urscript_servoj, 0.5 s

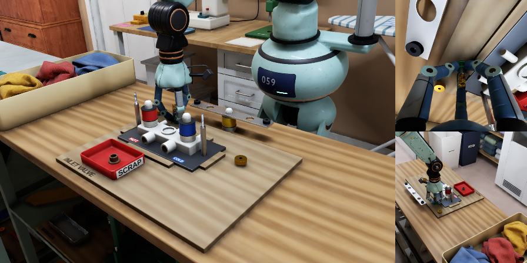R joints 4 37 101 1 34 -8, 489 -36 35, 0 0 -100, 100 5 0, 13, tips 0 -13 146, 13 7 147, -14 8 146. Torso joints 270. Base. Camera 1068 603 436, -64 -62 -46, -68 73 -4
servoj([0.0706, 0.6430, 1.7635, 0.0209, 0.5895, -0.1334])
rq_move(231)
set_thumb([0.000, -0.013, 0.146])
set_index([0.013, 0.007, 0.147])
set_middle([-0.014, 0.008, 0.146])
set_torso([0.270])
set_base([0.000, 0.000, 0.0000])

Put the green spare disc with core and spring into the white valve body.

servoj([0.0167, 0.5782, 1.6197, -0.0036, 0.8001, -0.5709])
rq_move(255)
set_thumb([0.000, -0.007, 0.144])
set_index([0.004, 0.004, 0.143])
set_middle([-0.004, 0.002, 0.142])
